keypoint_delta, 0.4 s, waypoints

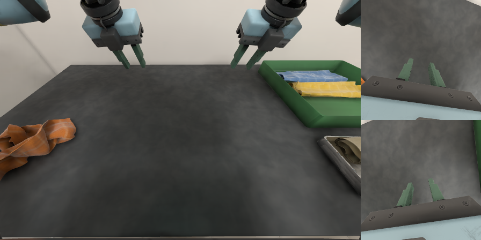R 186 159 366, -9 94 34, 100 8 3, 40. L -139 159 369, 9 93 34, 100 -9 -3, 40. Base. Head 0 49. Camera 311, 0 75 66, 100 0 0

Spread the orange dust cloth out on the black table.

R500500500 L500500500 B499537500 E500499
